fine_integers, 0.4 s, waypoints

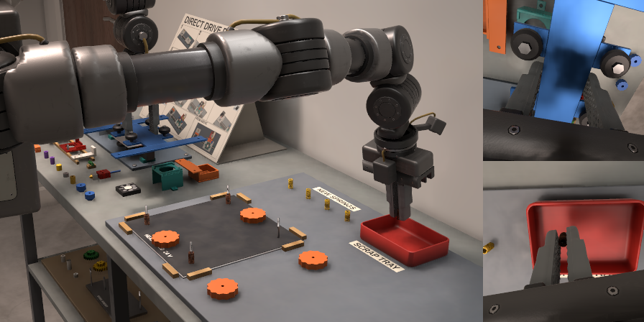R 722 -167 929, 18 7 -98, 32 -95 0, 9. L 403 277 975, 0 0 -100, -99 -13 0, 44. Camera 15 -1104 1456, 38 85 -36, 91 -41 -1
72242,-16720,92885,-30495,-5013,-3009,899,40294,27652,97460,23613,-20703,53,4361

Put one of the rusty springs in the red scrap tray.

72665,-16868,89945,-30574,-4816,-3113,520,40247,27644,97551,23598,-20716,97,3363
